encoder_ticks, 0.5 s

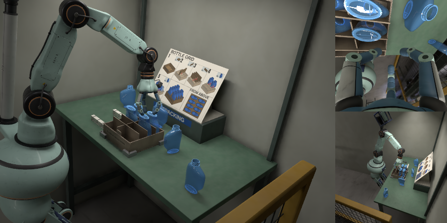R joints 19 10 108 -15 57 101, 379 -196 198, -10 -24 -97, -35 -90 26, 47, tips 0 -32 146, 27 16 146, -28 16 146. Torso joints 268. Base. Camera -447 -1148 805, 64 64 -43, 74 -67 10
2261,2156,3273,1882,2695,3193,47,0,-32,146,27,16,146,-28,16,146,268,0,0,2048

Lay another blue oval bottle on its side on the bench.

2260,2318,3078,1756,2696,3148,48,0,-32,147,28,16,146,-28,16,146,268,0,0,2048
